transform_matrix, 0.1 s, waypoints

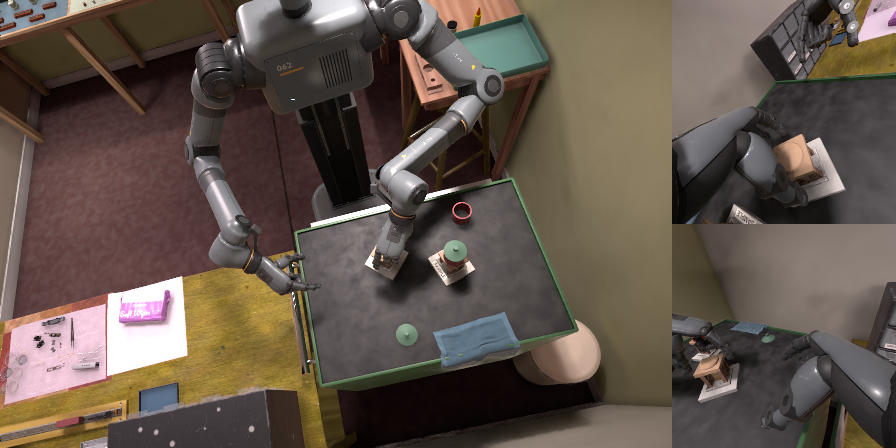R 511 -183 115, -12 69 -71, 98 18 1, 55, tips 17 -2 124, 28 94 125, 6 44 75, -13 40 67. L 510 39 84, -4 -4 -100, -79 62 0, 57, tips 17 4 124, 28 -96 125, 6 -44 73, -13 -41 65. Base. Camera 872 -16 1167, -41 -5 -91, 25 95 -17
right matrix: -0.132 0.984 -0.121 0.511 0.697 0.179 0.694 -0.183 0.705 0.007 -0.709 0.115; gripper: 0.055; thumb: 0.017 -0.002 0.124; index: 0.028 0.094 0.125; middle: 0.006 0.044 0.075; ring: -0.013 0.040 0.067
left matrix: -0.614 -0.788 -0.036 0.510 -0.787 0.615 -0.042 0.039 0.056 0.002 -0.998 0.084; gripper: 0.057; thumb: 0.017 0.004 0.124; index: 0.028 -0.096 0.125; middle: 0.006 -0.044 0.073; ring: -0.013 -0.041 0.065
base: 0.000 0.000 0.000

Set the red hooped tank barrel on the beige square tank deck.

right matrix: -0.135 0.984 -0.120 0.507 0.699 0.180 0.692 -0.121 0.703 0.009 -0.711 0.125; middle: 0.006 0.045 0.075; ring: -0.013 0.041 0.067
left matrix: -0.614 -0.788 -0.036 0.515 -0.787 0.615 -0.042 0.059 0.055 0.002 -0.998 0.134; thumb: 0.016 0.004 0.124; middle: 0.006 -0.044 0.075; ring: -0.013 -0.041 0.066
